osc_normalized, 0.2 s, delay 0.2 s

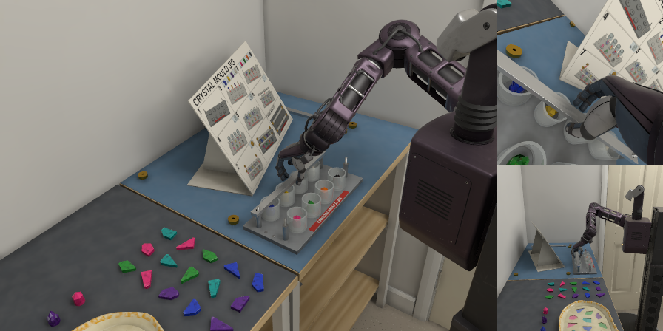R 440 64 66, 0 -1 -100, 97 23 0, 28, tips 13 19 105, 20 60 105, 5 59 105, -8 34 53, -18 33 49. Base. Camera -277 675 759, 68 -46 -57, -59 -80 -6

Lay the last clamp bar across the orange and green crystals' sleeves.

[-0.001, -0.001, 0.102, 0.000, 0.000, 0.000, 0.31, 0.000, 0.000, 0.000, 0.000, 0.000, 0.000, 0.000, 0.000, 0.000, 0.000, 0.000, 0.000, 0.000, 0.000, 0.000, 0.000, 0.000, 0.000]
